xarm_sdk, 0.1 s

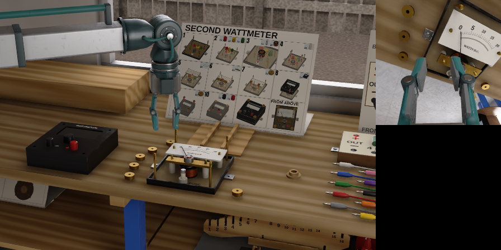R 780 459 126, 0 0 -100, 92 39 0, 36. Base. Camera 1167 -916 702, -22 90 -38, 97 24 1
arm.set_servo_cartesian([780.0, 458.9, 126.2, 179.8, 0.1, 112.7])
arm.set_gripper_position(317)
base.move(0.0, 0.0, 0.0)

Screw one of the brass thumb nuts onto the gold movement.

arm.set_servo_cartesian([718.6, 486.5, 88.2, 179.8, 0.1, 126.2])
